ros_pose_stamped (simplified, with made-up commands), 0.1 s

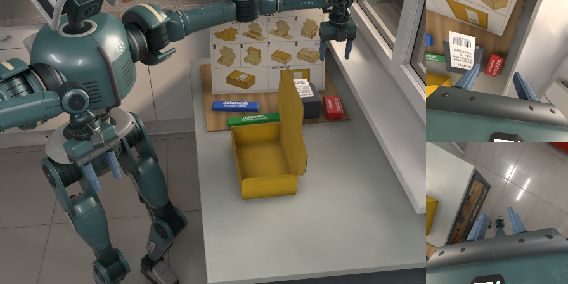R 379 -198 280, 26 -1 -96, -1 -100 1, 44. L 381 724 196, 0 0 -100, 65 76 -1, 74. Base. Camera 1148 -567 1056, -56 52 -64, 71 71 -5
right_pose: {position: {x: 0.3794, y: -0.1980, z: 0.2802}, orientation: {x: 0.991, y: -0.003, z: 0.133, w: 0.005}}
right_gripper: {position: 0.0441}
left_pose: {position: {x: 0.3812, y: 0.7238, z: 0.1956}, orientation: {x: -0.346, y: -0.938, z: 0.003, w: 0.000}}
left_gripper: {position: 0.0743}
base: {forward: 0.0000, left: 0.0000, turn_left: 0.000}

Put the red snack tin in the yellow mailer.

right_pose: {position: {x: 0.3794, y: -0.1981, z: 0.2807}, orientation: {x: 0.991, y: -0.003, z: 0.133, w: 0.004}}
left_pose: {position: {x: 0.3937, y: 0.7122, z: 0.1826}, orientation: {x: -0.362, y: -0.932, z: 0.003, w: 0.000}}
left_gripper: {position: 0.0712}
base: {forward: 0.0001, left: -0.0002, turn_left: 0.000}
